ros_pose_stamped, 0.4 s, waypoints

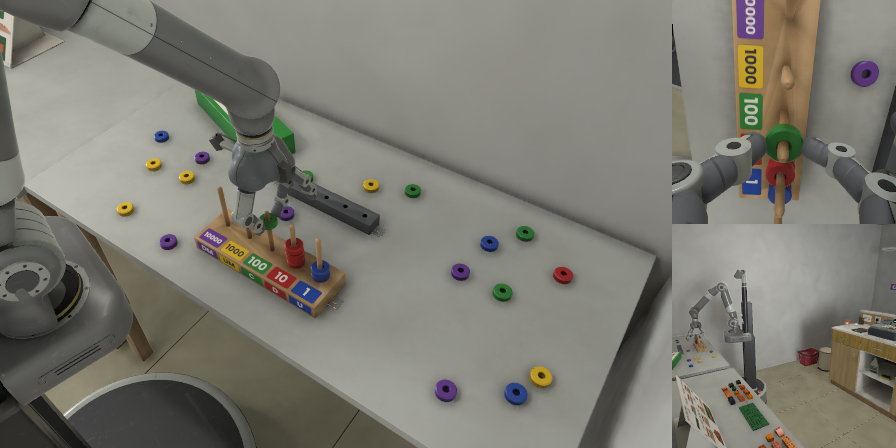R 449 -49 129, 0 0 -100, 97 26 0, 29, tips 0 -27 175, 30 100 175, 0 25 177, -30 99 175. Base. Camera 94 -692 880, 43 53 -73, 77 -64 -2
pose: {position: {x: 0.4485, y: -0.0492, z: 0.1293}, orientation: {x: -0.608, y: -0.794, z: 0.001, w: 0.002}}
gripper: {position: 0.0293}
thumb: {thumb_x: 0.0000, thumb_y: -0.0274, thumb_z: 0.1752}
index: {index_x: 0.0303, index_y: 0.0995, index_z: 0.1748}
middle: {middle_x: 0.0000, middle_y: 0.0252, middle_z: 0.1771}
ring: {ring_x: -0.0303, ring_y: 0.0989, ring_z: 0.1751}
base: {forward: 0.0000, left: 0.0000, turn_left: 0.000}

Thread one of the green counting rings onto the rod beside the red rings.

pose: {position: {x: 0.4478, y: -0.0495, z: 0.0685}, orientation: {x: -0.608, y: -0.794, z: 0.000, w: 0.000}}
gripper: {position: 0.0147}
thumb: {thumb_x: 0.0000, thumb_y: -0.0114, thumb_z: 0.1701}
index: {index_x: 0.0303, index_y: 0.0993, index_z: 0.1749}
middle: {middle_x: 0.0000, middle_y: 0.0014, middle_z: 0.1687}
ring: {ring_x: -0.0303, ring_y: 0.0987, ring_z: 0.1753}
